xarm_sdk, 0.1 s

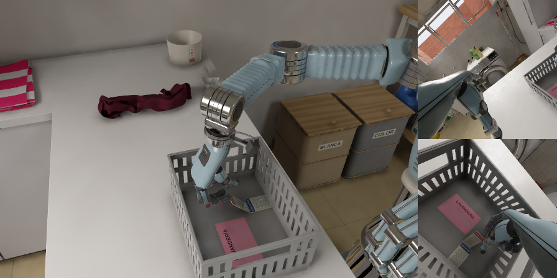R 591 -136 890, -71 -11 -70, 70 4 -71, 25, tips 16 68 126, 25 110 128, 7 110 127, -9 63 72, -21 60 63. L 495 245 1175, 0 0 -100, -100 0 0, 108, tips 16 -23 126, 25 -155 127, 6 -155 127, -11 -156 122, -28 -156 103. Camera 805 397 1523, -23 -73 -64, -95 30 0
right.set_servo_cartesian([590.9, -136.0, 889.7, -134.4, 2.8, 96.0])
right.set_gripper_position(195)
right.move_thumb(16.4, 68.3, 126.4)
right.move_index(25.2, 109.5, 128.0)
right.move_middle(6.7, 109.5, 127.4)
right.move_ring(-9.4, 63.0, 71.9)
right.move_little(-20.7, 60.4, 62.5)
left.set_servo_cartesian([495.3, 245.5, 1175.1, 179.8, 0.0, -89.9])
left.set_gripper_position(850)
left.move_thumb(16.1, -22.7, 126.3)
left.move_index(24.8, -155.2, 127.3)
left.move_middle(6.5, -155.2, 127.3)
left.move_ring(-11.3, -155.9, 122.4)
left.move_little(-27.9, -155.8, 103.1)

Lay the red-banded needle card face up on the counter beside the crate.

right.set_servo_cartesian([591.3, -136.0, 889.3, -134.5, 2.9, 96.0])
right.move_thumb(16.2, 68.3, 127.1)
right.move_index(25.3, 109.5, 127.0)
right.move_middle(6.6, 109.7, 127.5)
right.move_ring(-9.6, 63.3, 71.5)
right.move_little(-20.0, 60.3, 62.8)
left.set_servo_cartesian([495.4, 245.5, 1174.9, 179.8, 0.0, -89.9])
